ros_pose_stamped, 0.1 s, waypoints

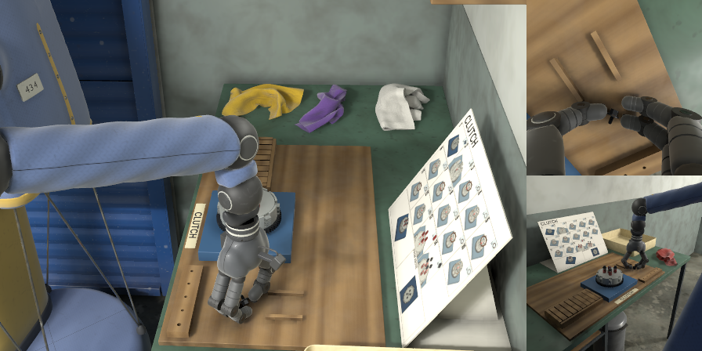R 718 -331 815, 0 0 -100, -38 -93 0, 20, tips 0 -22 158, 15 20 160, -15 21 160. Base. Camera 1049 -1318 1805, -23 80 -56, 96 26 -3
pose: {position: {x: 0.7183, y: -0.3307, z: 0.8153}, orientation: {x: -0.981, y: 0.193, z: -0.002, w: 0.001}}
gripper: {position: 0.0202}
thumb: {thumb_x: 0.0000, thumb_y: -0.0222, thumb_z: 0.1582}
index: {index_x: 0.0152, index_y: 0.0202, index_z: 0.1601}
middle: {middle_x: -0.0152, middle_y: 0.0208, middle_z: 0.1598}
base: {forward: 0.0000, left: 0.0000, turn_left: 0.000}

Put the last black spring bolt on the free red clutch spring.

pose: {position: {x: 0.7181, y: -0.3304, z: 0.8153}, orientation: {x: -0.982, y: 0.191, z: -0.002, w: 0.001}}
gripper: {position: 0.0200}
thumb: {thumb_x: 0.0000, thumb_y: -0.0229, thumb_z: 0.1582}
index: {index_x: 0.0152, index_y: 0.0199, index_z: 0.1600}
middle: {middle_x: -0.0152, middle_y: 0.0207, middle_z: 0.1597}
base: {forward: 0.0000, left: 0.0000, turn_left: -0.001}
